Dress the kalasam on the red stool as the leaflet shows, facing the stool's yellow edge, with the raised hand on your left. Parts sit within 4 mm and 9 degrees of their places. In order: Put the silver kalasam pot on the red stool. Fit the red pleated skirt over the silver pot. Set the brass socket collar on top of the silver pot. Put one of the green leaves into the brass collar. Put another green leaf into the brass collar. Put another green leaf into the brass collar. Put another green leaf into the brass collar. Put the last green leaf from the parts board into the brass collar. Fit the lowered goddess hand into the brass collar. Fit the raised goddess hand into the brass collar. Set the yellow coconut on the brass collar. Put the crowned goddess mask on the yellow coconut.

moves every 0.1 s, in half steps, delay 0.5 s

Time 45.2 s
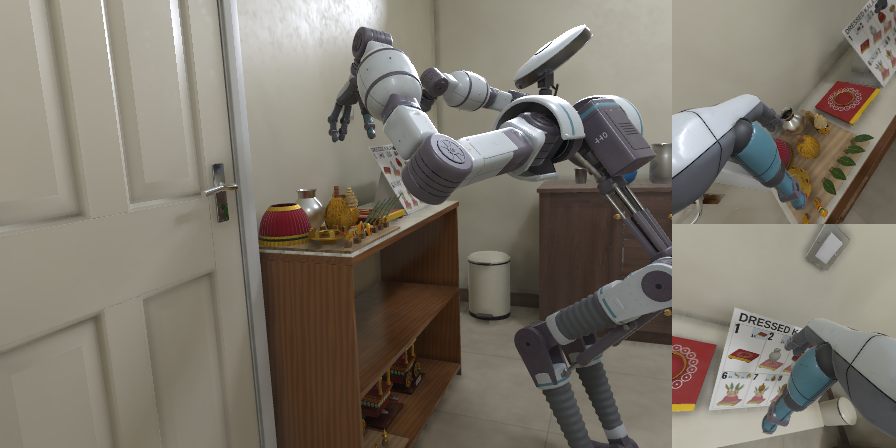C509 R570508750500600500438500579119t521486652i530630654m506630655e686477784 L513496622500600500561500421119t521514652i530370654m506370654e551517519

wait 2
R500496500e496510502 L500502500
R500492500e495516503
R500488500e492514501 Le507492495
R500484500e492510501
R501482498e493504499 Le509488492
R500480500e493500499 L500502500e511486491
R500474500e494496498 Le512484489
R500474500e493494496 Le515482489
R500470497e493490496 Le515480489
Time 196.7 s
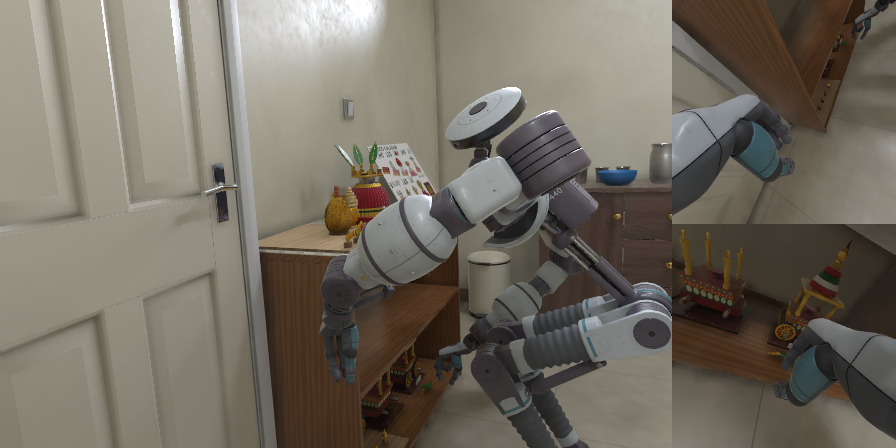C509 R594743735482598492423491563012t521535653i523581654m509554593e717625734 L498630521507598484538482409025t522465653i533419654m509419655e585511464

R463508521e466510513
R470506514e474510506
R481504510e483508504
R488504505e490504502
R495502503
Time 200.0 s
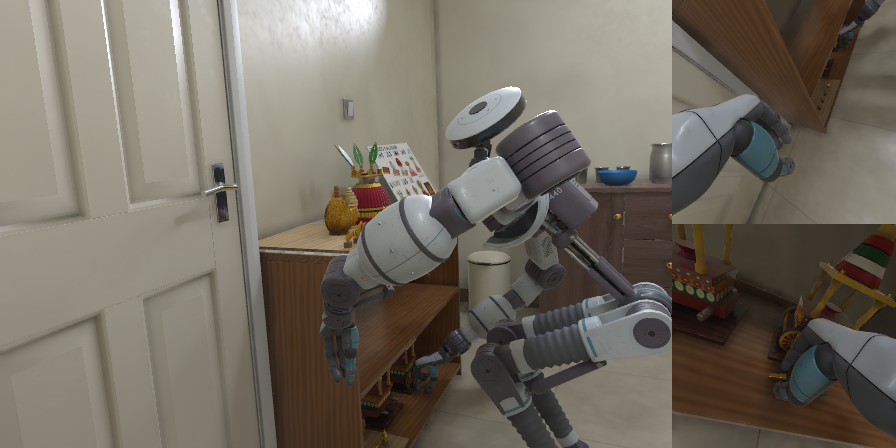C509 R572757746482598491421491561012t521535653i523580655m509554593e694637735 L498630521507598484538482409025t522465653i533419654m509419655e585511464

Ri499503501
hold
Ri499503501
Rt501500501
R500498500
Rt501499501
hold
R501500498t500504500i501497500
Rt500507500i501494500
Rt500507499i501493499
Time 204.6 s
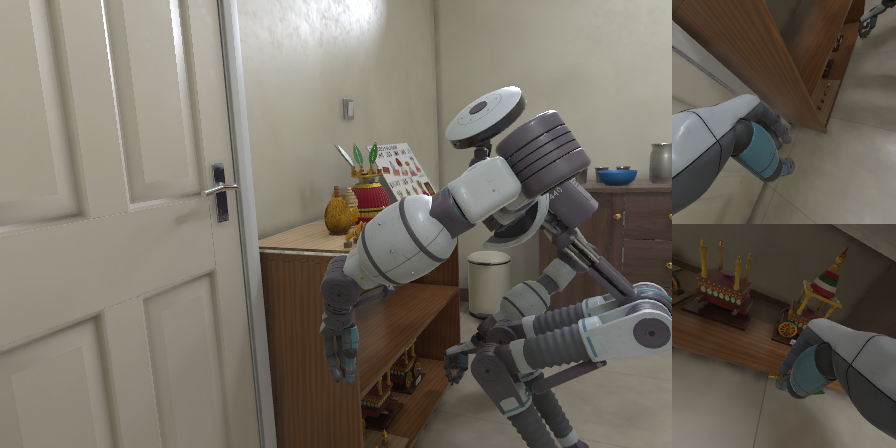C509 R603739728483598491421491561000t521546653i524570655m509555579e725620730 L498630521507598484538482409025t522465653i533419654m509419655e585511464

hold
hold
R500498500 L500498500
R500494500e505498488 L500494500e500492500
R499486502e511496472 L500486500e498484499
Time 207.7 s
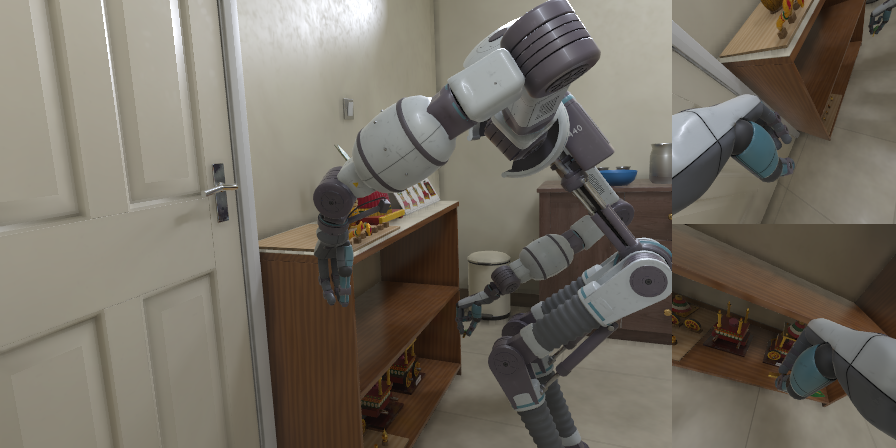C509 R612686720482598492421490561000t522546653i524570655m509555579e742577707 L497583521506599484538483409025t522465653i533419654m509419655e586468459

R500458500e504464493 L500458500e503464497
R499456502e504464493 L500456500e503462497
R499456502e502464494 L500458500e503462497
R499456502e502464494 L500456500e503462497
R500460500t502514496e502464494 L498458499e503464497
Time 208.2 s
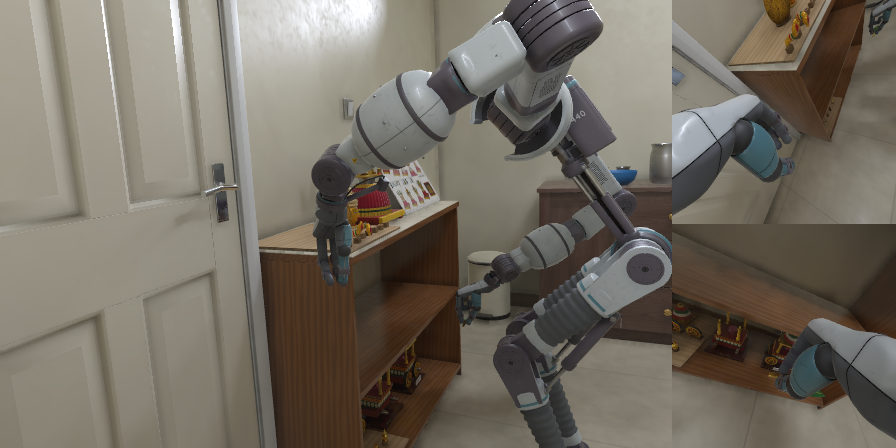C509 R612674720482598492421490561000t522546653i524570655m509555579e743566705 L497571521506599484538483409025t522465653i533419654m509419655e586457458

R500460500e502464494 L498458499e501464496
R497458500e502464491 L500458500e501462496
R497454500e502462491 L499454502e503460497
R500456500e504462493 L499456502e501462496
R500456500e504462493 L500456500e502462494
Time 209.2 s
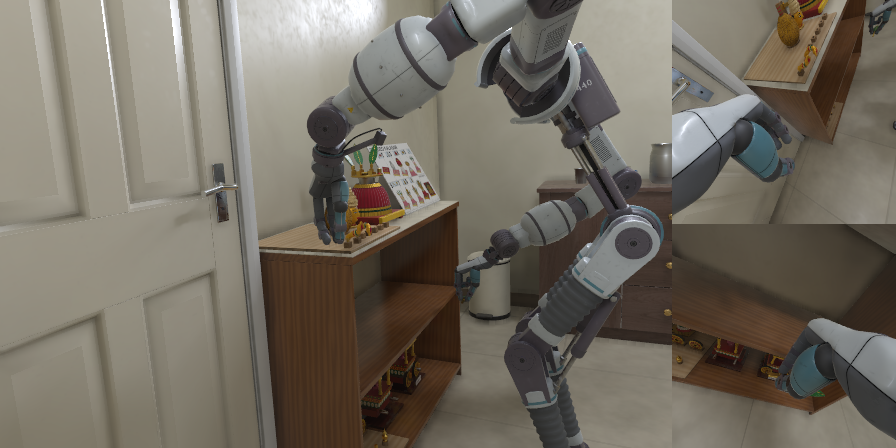C509 R612652720482598492421490561000t522546653i524570655m509555579e745549702 L497549521506599484538483409025t522465653i533419654m509419655e587439457

R501464498e503468487 L500464500e501468493
R504470498e502470486 L501468498e499470492
R504476498e502472486 L503476500e498476493
R504484498e500482487 L503484500e497482495
R507494495498500499500e503492487 L501492498498500499500e496488499
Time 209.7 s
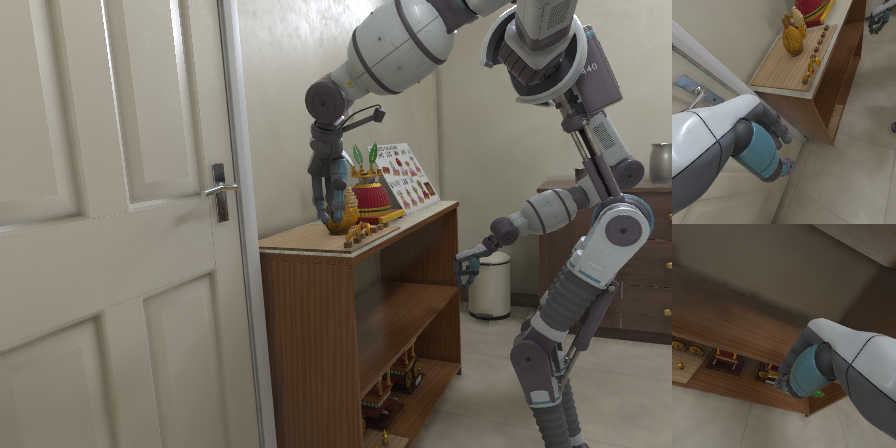C509 R611640720482598492421490561000t522546653i524570655m509555579e745539699 L497538521506599485538483409025t522465653i533419654m509419655e587429455

R505498497e503498490 L500498500
R500496500e501500496 L500498500
R499496502500500500500
hold
hold
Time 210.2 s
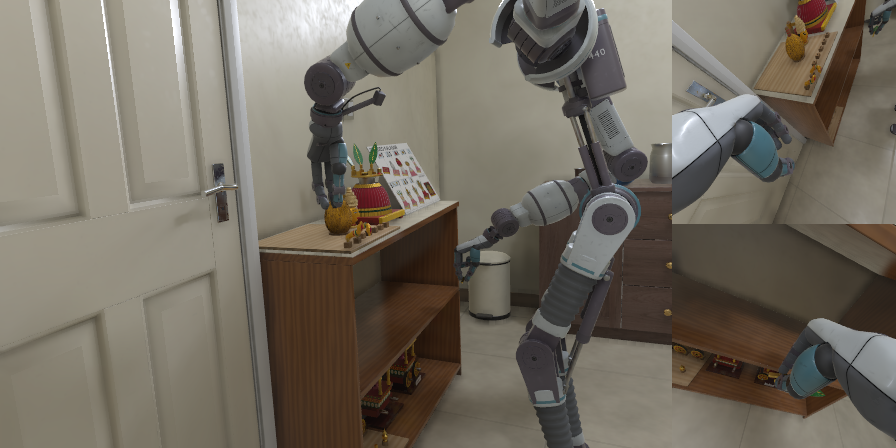C509 R612633720482598492421490561000t522546653i524570655m509555579e746532695 L497530521506599484538483409025t522465653i533419654m509419655e587422453

R491490489
R482480472
R472466447
R463456429
R456448415
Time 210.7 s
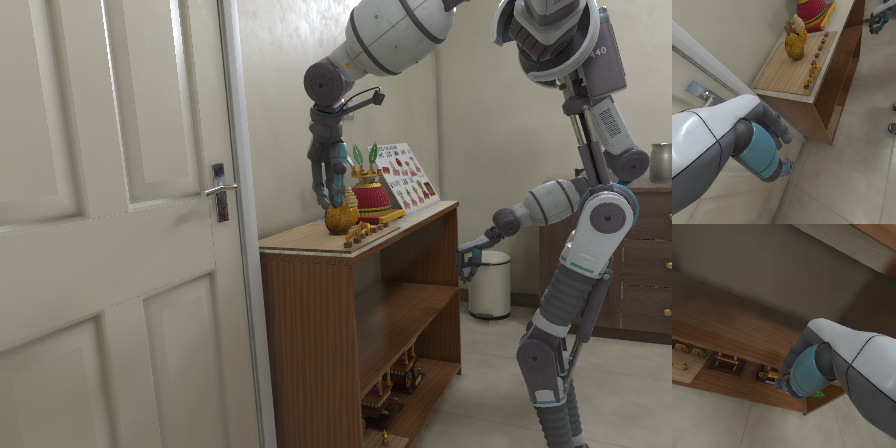C509 R613633719483598491421491561000t522546653i524570655m509556579e746532694 L498531521507598484538482409025t522465653i533419654m509419655e586421453

R453444410
R453444410
R452446412e477528444
R453446410e473528445 L500500503
R453444410 L500498506498498499500
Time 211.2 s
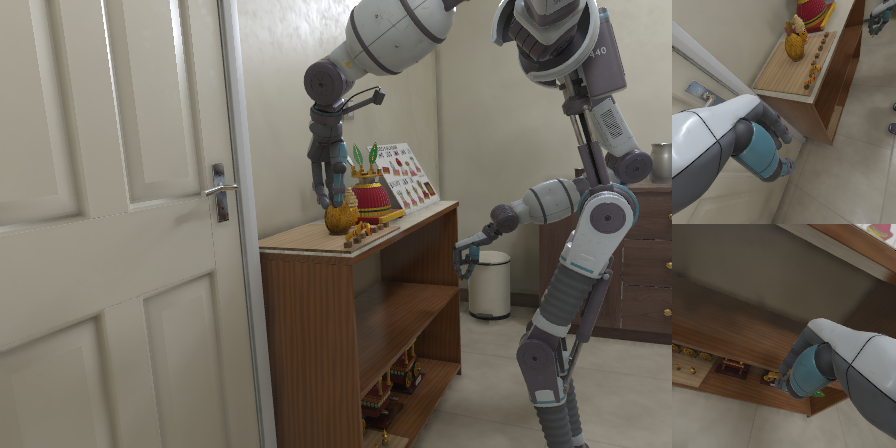C509 R607626707482598491421491561000t522546653i524570655m509555579e745536683 L498530521507598484538483409025t522465653i533419654m509419655e586421453

R450442410 L503492515497490497500
R452444412 L505488528495482493500
R455442414e460522437 L505484544493474489500
R455436420500498500500e459520471 L507480556490468487500
R458426430500494500500e455522506 L508478562489464485500
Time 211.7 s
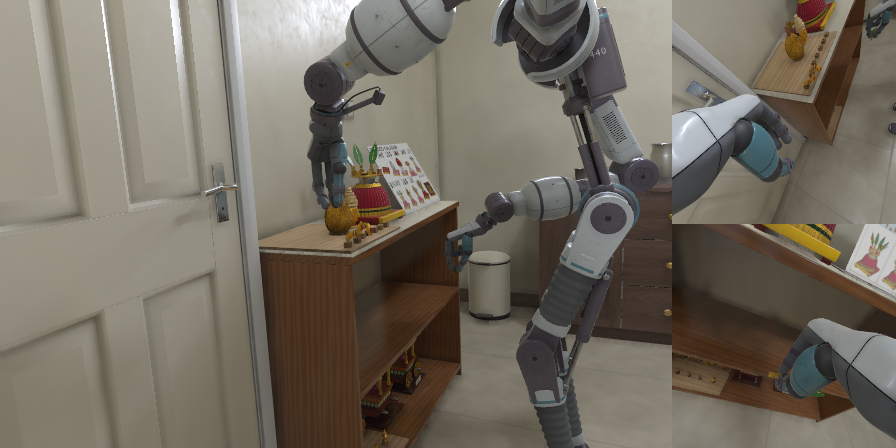C509 R596613685483598491421492561000t522546653i524570655m509555579e741542670 L498531521507598484538482409025t522465653i533419654m509419655e586422453

R461420441501488498500e452524517 L511478564489464485500
R466422450505470497500e447526544 L509478563489462485500
R467424456509452492500e436526582 L509478560489462485500
R470432461513436490500e418524617 L511480562489464485500
R470434464515426489500e401518634 L508476562490464484500
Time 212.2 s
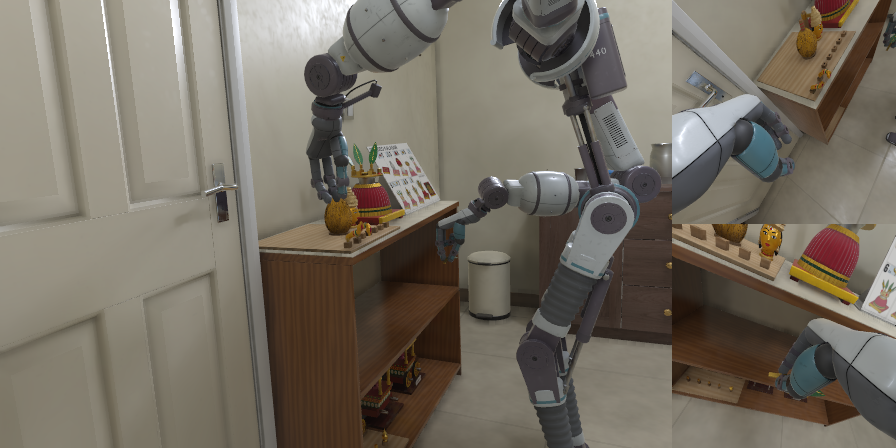C509 R584597661482598492421491561000t522546653i524570655m509555579e730548654 L499527530518597481552474419025t522465653i533419654m509419655e582422455

R475438465515422489500 L508480565492462482500
R472434465516422493500 L505478562494462482500
R476438464517422496500 L503488561497462482500
R474436462517420499500 L499492560500462482500
R476436464518420500500 L493494560500464482500
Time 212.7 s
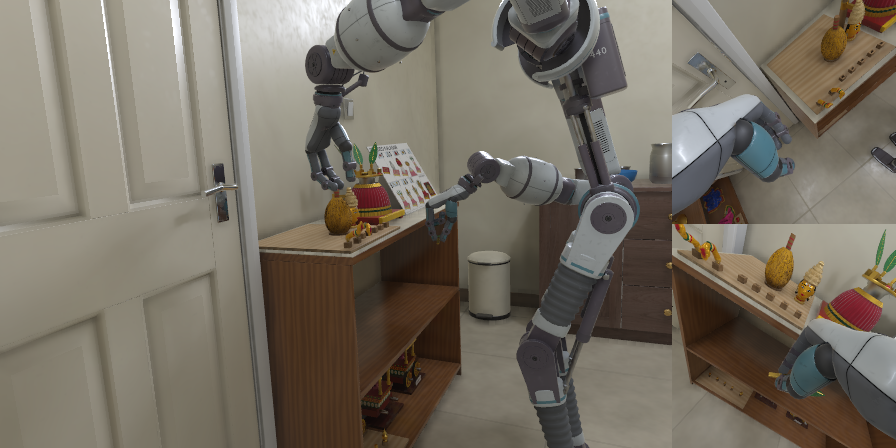C509 R575576647489599495405491531000t522546653i524570655m509556579e714555669 L503521546538591480571458444025t522465653i533419654m509419655e572430458

R475436465519422503500 L491496560501464480500
R473440469516422506500 L489498562503464481500
R467446477515422507500 L491498560503464481500
R457456495512422510500 L492498559504464483500
R446468511510422513500e414442566 L493498560506464484500
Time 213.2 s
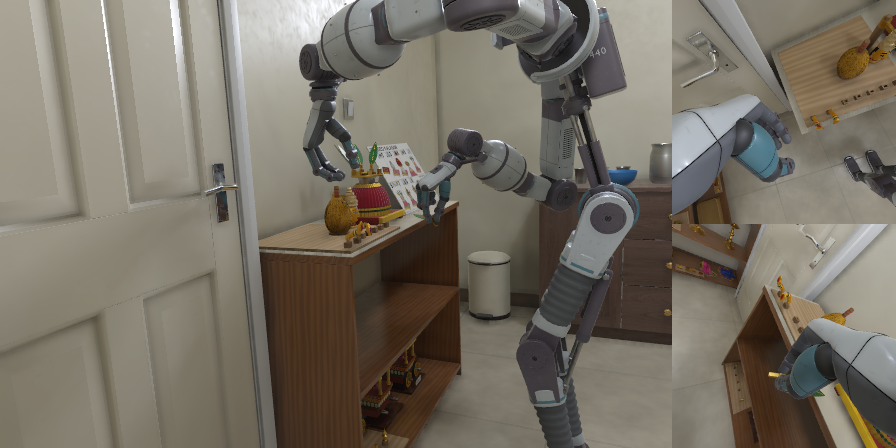C509 R569560638493599508408497460000t522546653i524570655m509556579e683555698 L505516564557582493578443473025t522465653i533419654m509419655e559444465

R438476523507422514500t501513496i502486495e428440562 L493498560507464485500
R434480531505422515500e436438556 L495500561509464484500
R430480535501422517500e440440549 L493498560511464483500
R430482535499424517500 L495500559511464483500
R432484534497426519500 L499502557510462485500
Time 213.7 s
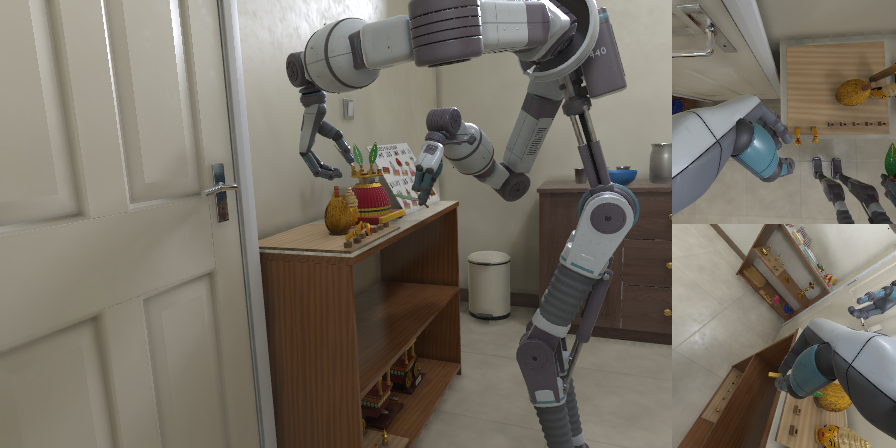C509 R560545631477596516457505410000t522546653i524570655m509556579e651544716 L503515581569570517572430497025t522465653i533419654m509419655e548457474

R436482532497432519500 L504504556510462485500
R452488525500450513500 L517514551510466488500
R469492515501468508500 L529524546511474491500e504504498
R486496504499484504500 L536526541507484495500
L536524538503492497500
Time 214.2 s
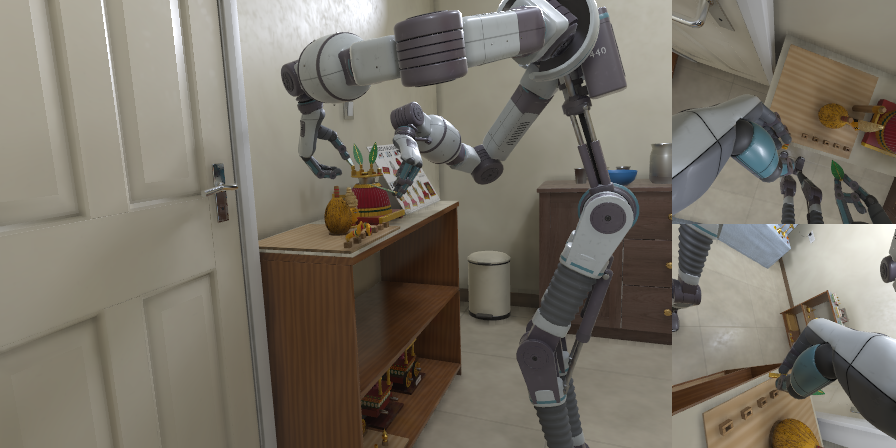C509 R542539637457590496527508404000t521546653i524570655m509556579e633529729 L501515599569557545558420513025t522465653i533419654m509419655e543464480

R502500501502500501500 L527520531
L516514519
L506508508
hold
hold
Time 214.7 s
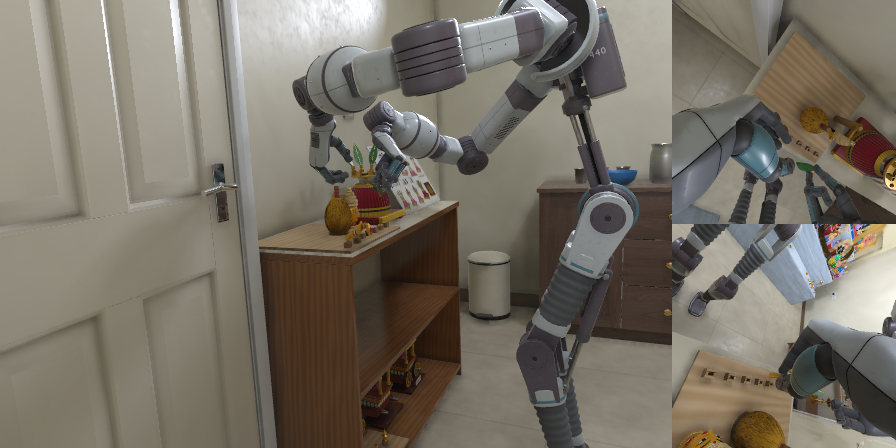C509 R531536641453585475562512423000t521546653i524570655m509556579e623521732 L506518613559546566545413520025t522465653i533419654m509419655e543467481

hold
L504502501502500501500
L510506503503498505500
L519512508505498507500
L528516513505498507500
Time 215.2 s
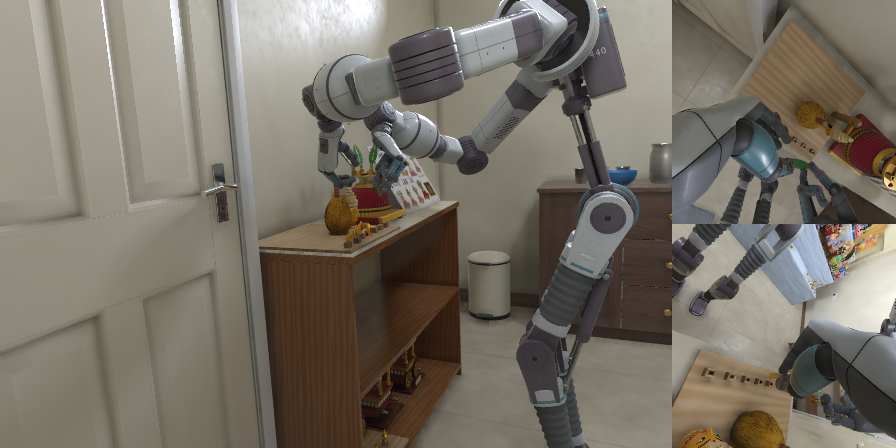C509 R531536642453585476562513423000t521546653i524570655m509556579e623521732 L510522618558545567544413521025t522465653i533419654m509419655e542470483

L531522522503496505500
L532524530503498505500
L528526535
Rt503513496 L527526533
L524520531
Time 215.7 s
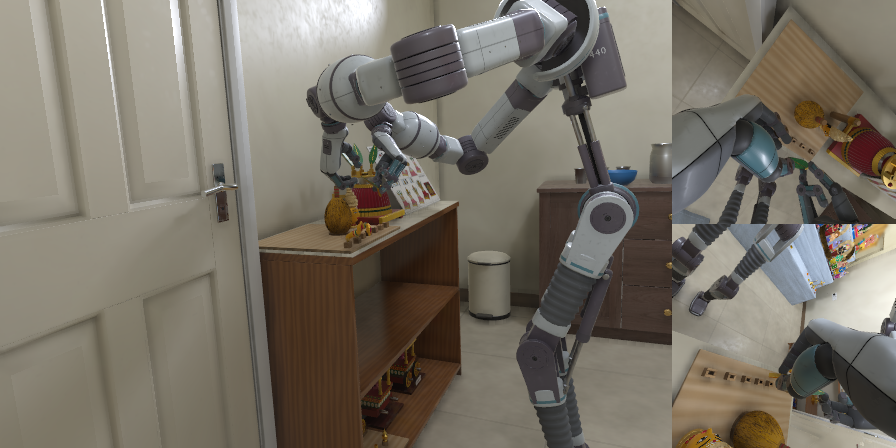C509 R531536642453585476562513423000t521546653i524570655m509556579e623521732 L512523619556546569547414519025t522465653i533419654m509419655e543470481

L519514524
L513510516
L506506508
hold
hold
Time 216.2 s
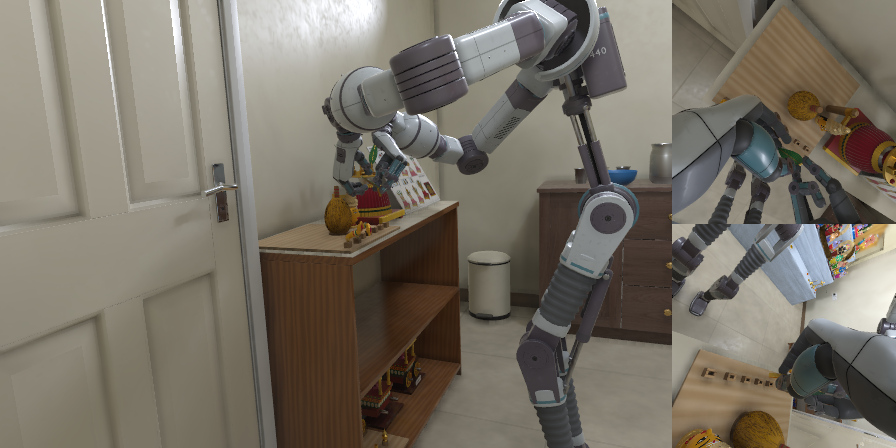C509 R531536642453585476562513423000t521546653i524570655m509556579e623521732 L520529626554546570549415518025t522465653i533419654m509419655e542474484

Lt500499500i500501500m500502500
Lt500496500i500504500m500505500
Lt500496500i500504500m500505500
Lt500496500i500504500m500505500
Lt500496500i500504500m500505500
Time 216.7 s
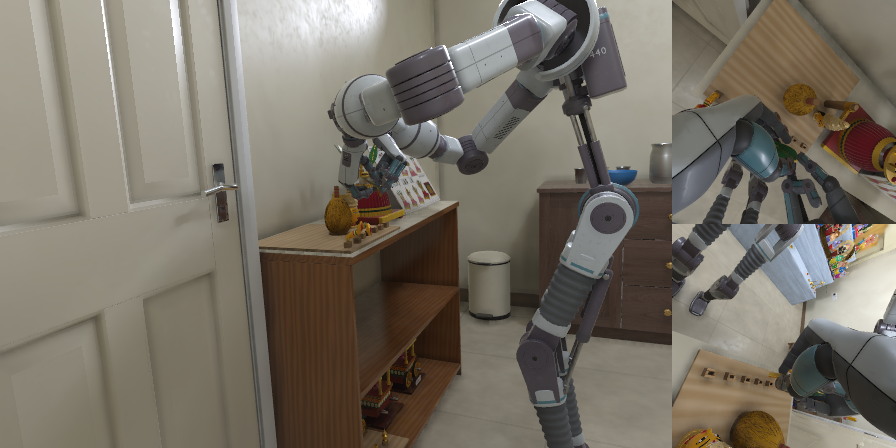C509 R531536642453585476562513423000t522546653i524570655m509556579e623521732 L523532630554546570549415518025t522465653i533419654m509419655e541478487

Lt499496500i500504500m500505500
Lt499496500i500505500m500506500
Lt500496500i500505500m500506500
Lt500496500i500505500m500506500
Lt500496500i500505500
Lt500496500i500505500
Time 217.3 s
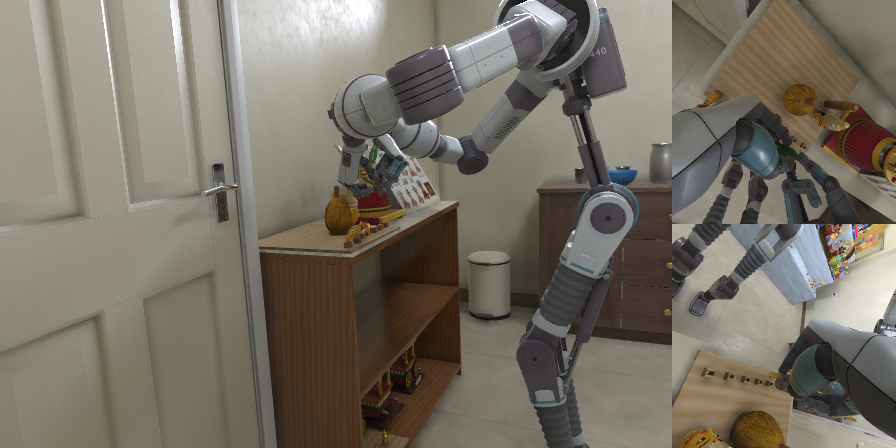C509 R531536642453585476562513423000t522546653i524570655m509556579e623521732 L523532630554546570549415518014t522460653i533424654m509426655e541478487

Lt500499500i500501500
Lt500496498i500501499m499504498
Lt501495498i499501499
Lt501494498i499502499m499505498
hold
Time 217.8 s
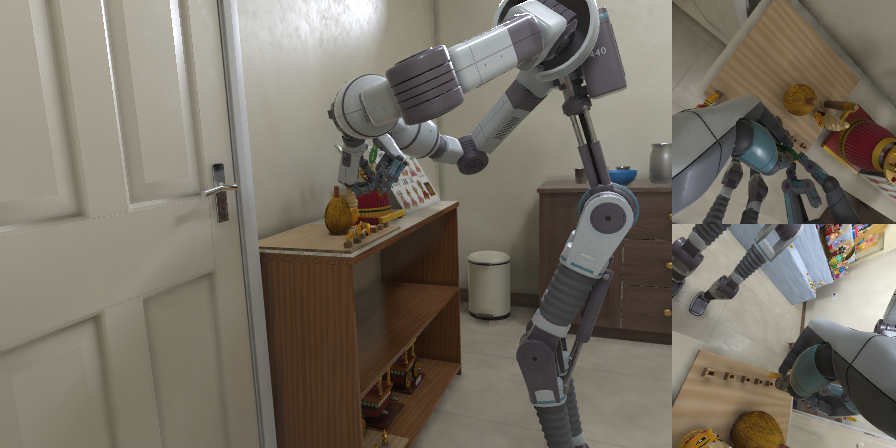C509 R531536642453585476562513423000t522546653i524570655m509556579e623521732 L523532630554546570549415518001t521455653i534432655m509434655e541478487

hold
Rt501507498i501493498
Rt500501500i500500501
Rt500499500i500501500
hold
